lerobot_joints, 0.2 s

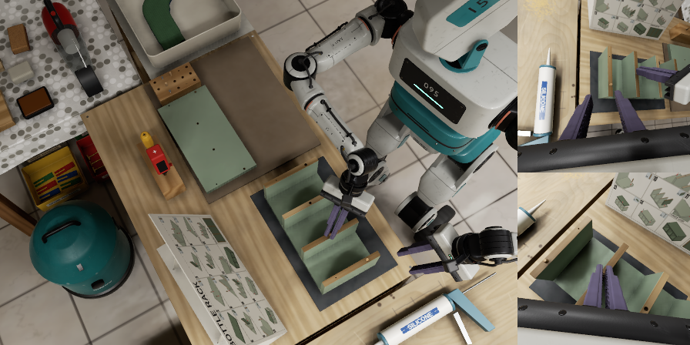R joints 92 9 -91 91 65 -77 -113, 545 63 142, 48 15 -86, 30 -95 0, 6. L joints 95 73 -75 111 104 -76 -141, 479 264 245, 34 -40 -85, -8 -91 40, 44. Torso joints 330. Base. Camera 937 314 1628, -22 -32 -92, -75 66 -5
{"right_j1.pos": 92.3, "right_j2.pos": 9.1, "right_j3.pos": -90.9, "right_j4.pos": 90.7, "right_j5.pos": 64.8, "right_j6.pos": -76.7, "right_j7.pos": -112.8, "right_grip.pos": 5, "left_j1.pos": 94.7, "left_j2.pos": 73.1, "left_j3.pos": -74.9, "left_j4.pos": 110.6, "left_j5.pos": 104.2, "left_j6.pos": -76.3, "left_j7.pos": -141.0, "left_grip.pos": 34, "t1.pos": 330.5, "forward.pos": 0.0, "left.pos": 0.0, "turn_left.pos": 0.0}

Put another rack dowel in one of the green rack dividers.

{"right_j1.pos": 90.9, "right_j2.pos": 8.5, "right_j3.pos": -91.9, "right_j4.pos": 89.0, "right_j5.pos": 64.2, "right_j6.pos": -75.6, "right_j7.pos": -113.4, "right_grip.pos": 0, "left_j1.pos": 94.5, "left_j2.pos": 72.8, "left_j3.pos": -75.0, "left_j4.pos": 110.0, "left_j5.pos": 104.3, "left_j6.pos": -76.3, "left_j7.pos": -141.3, "left_grip.pos": 34, "t1.pos": 330.1, "forward.pos": 0.1, "left.pos": 0.0, "turn_left.pos": 0.0}
